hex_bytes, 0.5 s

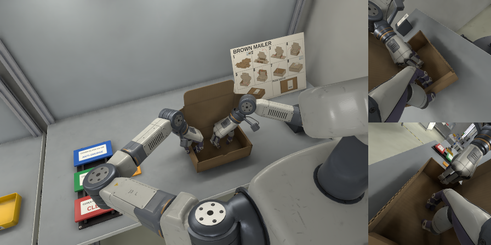R 130 851 645, 1 100 1, -95 2 -33, 29, tips 17 23 124, 24 66 124, 6 68 125, -10 41 65, -21 40 59. L -13 818 585, -18 98 -7, -93 -19 -31, 12, tips 15 -36 123, 23 -62 123, 6 -62 121, -11 -47 61, -22 -41 51. Base. Camera 868, -4 74 68, 100 5 0

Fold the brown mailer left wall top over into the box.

800800800800800800B1D8008008008008008008008008008008008008008008008028197E7ADF8027F6F308097F67FA801833800800825800800800800800800800800800800
